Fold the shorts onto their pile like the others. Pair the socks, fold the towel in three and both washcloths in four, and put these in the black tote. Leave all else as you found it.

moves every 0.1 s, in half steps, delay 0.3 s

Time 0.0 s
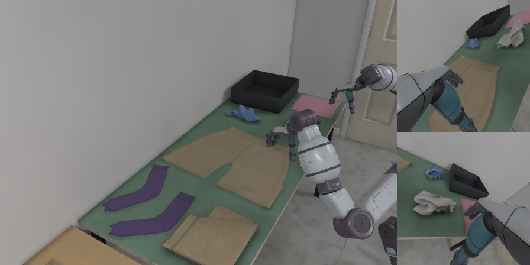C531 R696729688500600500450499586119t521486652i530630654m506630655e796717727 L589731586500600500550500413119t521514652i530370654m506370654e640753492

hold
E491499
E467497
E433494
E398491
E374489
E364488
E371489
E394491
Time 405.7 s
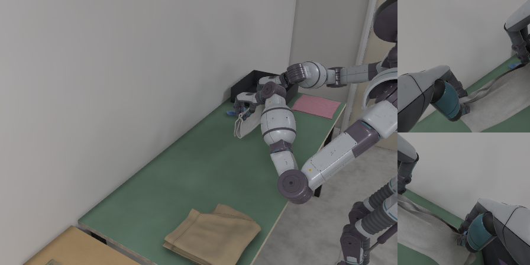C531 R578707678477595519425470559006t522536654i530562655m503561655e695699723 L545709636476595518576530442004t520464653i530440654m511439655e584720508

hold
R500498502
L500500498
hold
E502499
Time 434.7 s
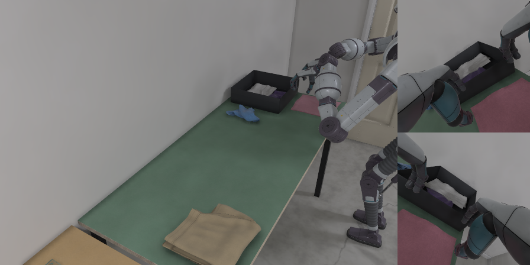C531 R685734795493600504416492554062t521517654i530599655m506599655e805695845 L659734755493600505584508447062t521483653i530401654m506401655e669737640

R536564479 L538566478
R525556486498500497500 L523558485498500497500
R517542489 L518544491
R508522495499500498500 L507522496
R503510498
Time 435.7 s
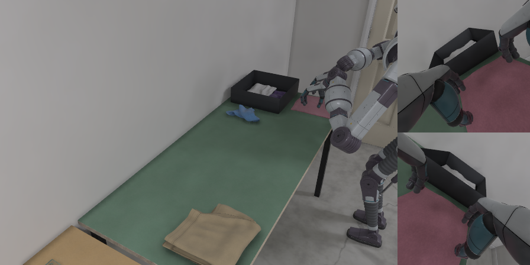C531 R699753787498600501416498554062t521516654i530599655m506599655e817701841 L674754746498600501584502446062t521483653i530401654m506401655e681744626

R501536494 L501540494
R499530496e499508496 L501534497500500500500e507500481
R499522496 L501524497
R499508498
hold
hold
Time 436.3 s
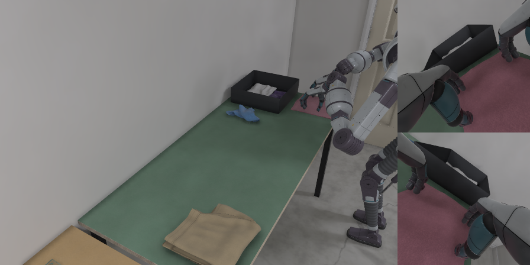C531 R700759786499600500416499554062t521516654i530599655m506599655e817703840 L674760745498600501584502446062t521483653i530401654m506401655e683745623

hold
R500506500 L500508500
R500512500 L500514500
R502512499
hold
R500504500
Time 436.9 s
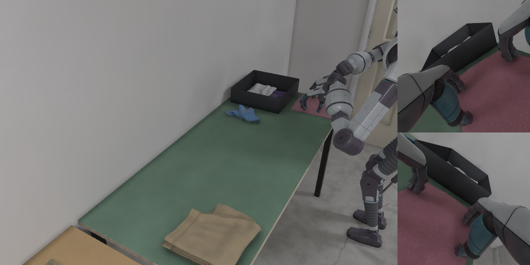C531 R699761785498600501416498554062t521516654i530599655m506599655e817703840 L674762745498600501584502446062t521483653i530401654m506401655e683745622

hold
Rt501499500
hold
L500504500
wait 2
Rt501502500i500498500m500498500 Lt500498500i500502500m500502500
Rt501505500i500495500m500495500 Lt500495500i500505500m500505500
hold
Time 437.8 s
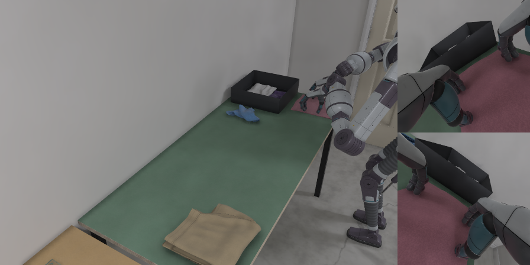C531 R700762785498600500416498554062t521517653i530599655m506599655e817704840 L674763745499600501584502446062t521483653i530401654m506400654e684745621

Rt500505500i500495500m500495500 Lt500495500i500505500m500505500
Rt500505500i500495500m500495500 Lt500495500i500505500m500505500
Ri500495500m500495500 Lm500505500
Rt500504500i500495500m500495500 Lt500496500i500505500m500505500
Rt500505500i500494500m500495500 Lt500495500i500505500m500505500
Rt500505500i500494500m500495500 Lt500495500m500505500
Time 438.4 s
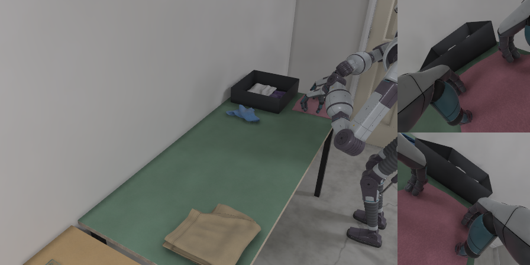C531 R700762785498600500416499554051t521521653i530592655m506592655e817704840 L674763745499600501584501446051t521479653i530408654m506407654e684745621

Rt500505500i500494500m500495500 Lt500494500i500505500m500505500
Rt500506500i500494500m500495500 Lt500494500i500505500m500505500
Rt500506500i500494500m500495500 Lt500494500m500505500
Rt500506500i500494500m500495500 Lt500493499i500505500m500505500
Rt500507500i500494500m500495500 Lt500493499i500505500m500505500
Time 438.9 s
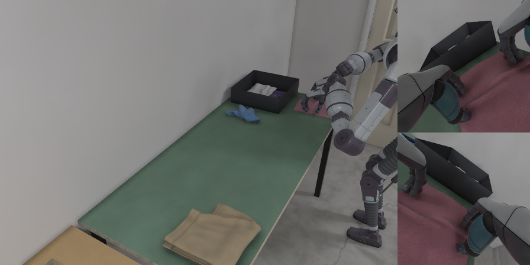C531 R700762785498600500416499554040t521525654i530584655m506585654e817704840 L674763745499600501584501446041t521475654i530414655m506415654e684745622

Rt500507500i500494500m500495500 Lt500494500i500505500m500505500
Rt500507499i500493499m500495500 Lt500495500i500505500m500505500
Rt500507499i500493499m500495500 Lt500495500i500505500m500505500
Rt500507500i500494500m500495500 L498504501t500494500i500505500m500505500
Ri500495500m500495500 Lt500494500i500505500m500505500
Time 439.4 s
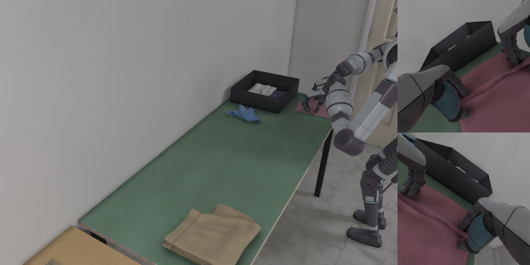C531 R700761785498600500416499554024t521532654i530576655m506577654e817704840 L674763745499600501584502446026t521468653i530421655m506422655e684745621

Rt500506500i500494500m500495500 Lt500494500i500505500m500505500
Rt500502499i500493499m500495500 Lt500493500i500505500m500505500
Ri500493499m500494500 Lt500493500i500506500m500505500
Ri500496499m500494500 Lt500493500i500506500m500506500
Ri500498499m500494499 Lt500494499i500507499m500506499
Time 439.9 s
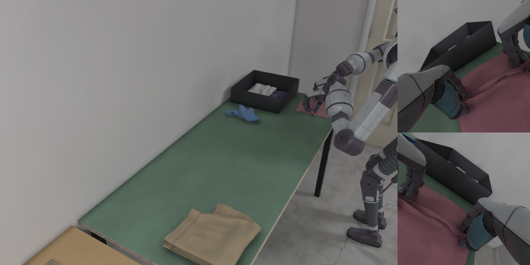C531 R700761785498600500416498554013t521536654i530569656m506571655e817704840 L674763745499600501584502446013t521462654i530428655m506429655e684745622

Rm500493499 Lt500497499i500508499m500507499
Rt501511498i500492498m500497498 Lt500493498i500505499m500502499
Rt502525493i499483494m500494496 Lt501480494i499511496m500505497
Rt504537486i498475489m501490493 Lt503466488i499519491m501510494
Rt504539484i498476488m501488493 Lt504457482i499523488m501513493
